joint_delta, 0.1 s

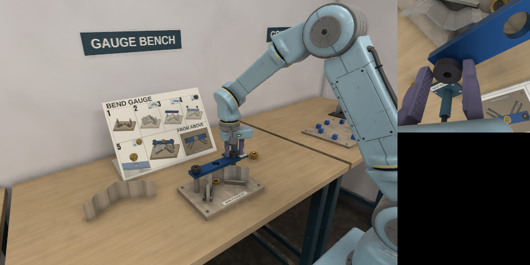R joints -8 25 1 105 -17 58 16, 533 72 112, 0 -1 -100, 37 93 -1, 38. Torso joints 473. Camera -10 550 492, 77 -51 -39, -56 -83 -3

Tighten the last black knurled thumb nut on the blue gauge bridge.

R562493585518462490266500
